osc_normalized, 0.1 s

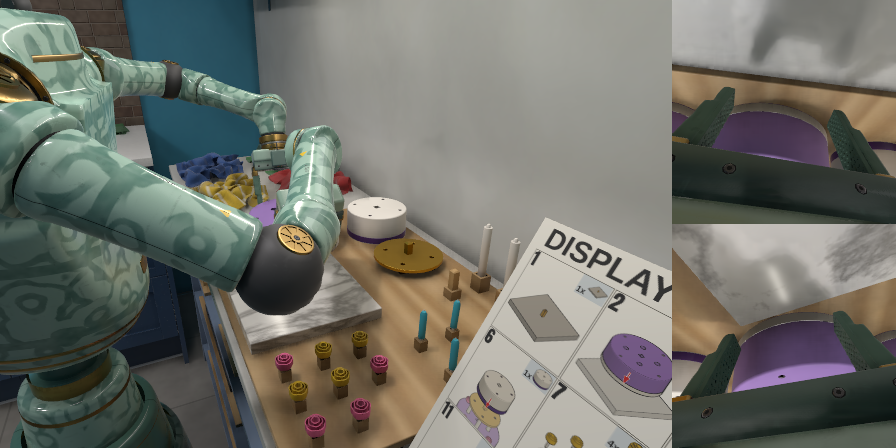R 438 5 64, 1 37 -93, -100 3 0, 91. L 443 260 61, 0 -37 -93, 100 -2 1, 91. Base. Camera 256 -721 431, 29 87 -40, 95 -32 -1

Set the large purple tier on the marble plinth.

[-0.003, 0.000, -0.003, 0.000, 0.000, 0.000, -0.65, -0.009, -0.040, -0.002, 0.000, 0.000, 0.000, -0.65, 0.000, 0.000, 0.000]
